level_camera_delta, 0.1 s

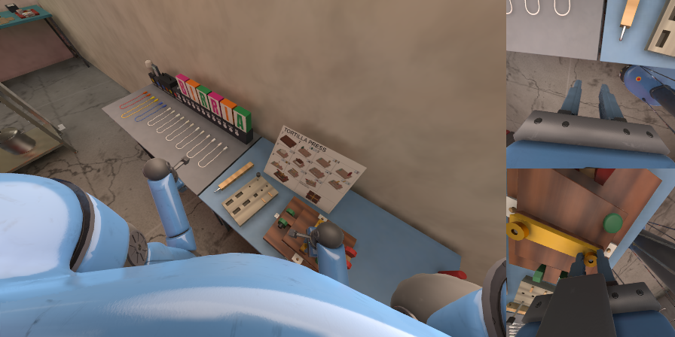R 222 746 102, 0 100 0, -8 0 -100, 24. L -322 672 338, -8 97 23, 69 22 -69, 34. Base. Camera 870, 0 84 54, 100 0 0

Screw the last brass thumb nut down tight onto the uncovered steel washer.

R500501500500505500476 L500500500 B500500500
